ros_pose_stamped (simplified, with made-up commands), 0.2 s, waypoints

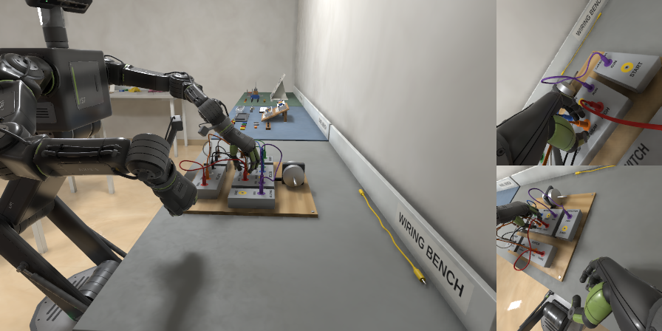R 464 -349 99, -57 65 -50, 78 24 -58, 15, tips 18 26 107, 17 67 108, 6 44 74, -10 40 66, -21 39 59. L 623 -33 57, 7 18 -98, -96 27 -2, 25, tips 15 -28 125, 24 -67 125, 7 -68 125, -10 -40 60, -22 -40 55. Base. Camera 695 -1005 407, -6 94 -33, 100 6 0
right_pose: {position: {x: 0.4640, y: -0.3491, z: 0.0987}, orientation: {x: -0.617, y: -0.607, z: -0.029, w: 0.501}}
right_gripper: {position: 0.0147}
right_thumb: {thumb_x: 0.0177, thumb_y: 0.0258, thumb_z: 0.1067}
right_index: {index_x: 0.0172, index_y: 0.0675, index_z: 0.1078}
right_middle: {middle_x: 0.0064, middle_y: 0.0435, middle_z: 0.0742}
right_ring: {ring_x: -0.0096, ring_y: 0.0402, ring_z: 0.0660}
right_little: {little_x: -0.0213, little_y: 0.0391, little_z: 0.0595}
left_pose: {position: {x: 0.6229, y: -0.0333, z: 0.0567}, orientation: {x: -0.602, y: 0.792, z: 0.051, w: 0.086}}
left_gripper: {position: 0.0247}
left_thumb: {thumb_x: 0.0149, thumb_y: -0.0279, thumb_z: 0.1245}
left_index: {index_x: 0.0237, index_y: -0.0671, index_z: 0.1248}
left_middle: {middle_x: 0.0070, middle_y: -0.0681, middle_z: 0.1251}
left_ring: {ring_x: -0.0100, ring_y: -0.0404, ring_z: 0.0605}
left_little: {little_x: -0.0218, little_y: -0.0397, little_z: 0.0547}
base: {forward: 0.0000, left: 0.0000, turn_left: 0.000}

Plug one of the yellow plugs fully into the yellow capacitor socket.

right_pose: {position: {x: 0.4641, y: -0.3491, z: 0.0980}, orientation: {x: -0.617, y: -0.607, z: -0.027, w: 0.501}}
right_gripper: {position: 0.0148}
right_thumb: {thumb_x: 0.0174, thumb_y: 0.0257, thumb_z: 0.1060}
right_index: {index_x: 0.0179, index_y: 0.0674, index_z: 0.1078}
right_middle: {middle_x: 0.0064, middle_y: 0.0438, middle_z: 0.0737}
right_ring: {ring_x: -0.0097, ring_y: 0.0403, ring_z: 0.0655}
right_little: {little_x: -0.0212, little_y: 0.0391, little_z: 0.0600}
left_pose: {position: {x: 0.6242, y: -0.0332, z: 0.0633}, orientation: {x: -0.602, y: 0.792, z: 0.051, w: 0.086}}
left_gripper: {position: 0.0235}
left_thumb: {thumb_x: 0.0151, thumb_y: -0.0270, thumb_z: 0.1246}
left_index: {index_x: 0.0235, index_y: -0.0668, index_z: 0.1251}
left_middle: {middle_x: 0.0063, middle_y: -0.0658, middle_z: 0.1254}
left_ring: {ring_x: -0.0101, ring_y: -0.0406, ring_z: 0.0620}
left_little: {little_x: -0.0216, little_y: -0.0396, little_z: 0.0563}
